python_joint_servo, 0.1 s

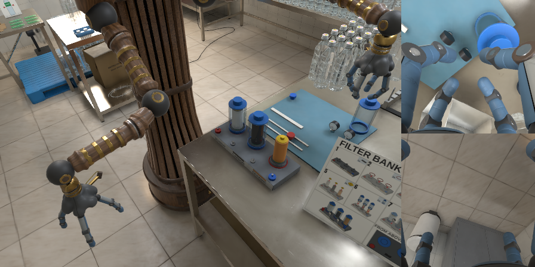R joints -16 58 89 89 -58 -90 -62, 625 -553 -7, 0 0 -100, 99 -17 0, 195, tips 0 -110 179, 109 0 179, 0 109 179, -109 0 179. L joints 60 94 -100 64 99 -83 -75, 756 621 230, -1 -2 -100, -20 98 -1, 52, tips 0 36 179, 36 0 179, -1 -36 178, -36 0 179. Torso joints 435. Base. Camera 1322 -324 924, -68 26 -69, 43 90 -8
right.servo_j([-0.287, 1.013, 1.549, 1.549, -1.005, -1.576, -1.081])
right.gripper.move(0.195)
right.move_thumb(0.000, -0.110, 0.179)
right.move_index(0.109, 0.000, 0.179)
right.move_middle(0.000, 0.109, 0.179)
right.move_ring(-0.109, 0.000, 0.179)
left.servo_j([1.045, 1.647, -1.740, 1.119, 1.729, -1.456, -1.312])
left.gripper.move(0.052)
left.move_thumb(0.000, 0.036, 0.179)
left.move_index(0.036, 0.000, 0.179)
left.move_middle(-0.001, -0.036, 0.178)
left.move_ring(-0.036, 0.000, 0.179)
torso.move(0.435)
base.move(0.000, 0.000, 0.000)

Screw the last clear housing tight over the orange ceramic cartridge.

left.servo_j([1.002, 1.627, -1.753, 0.950, 1.723, -1.450, -1.234])
left.gripper.move(0.053)
left.move_middle(0.000, -0.036, 0.178)
left.move_ring(-0.035, 0.000, 0.179)
base.move(0.000, 0.000, 0.001)
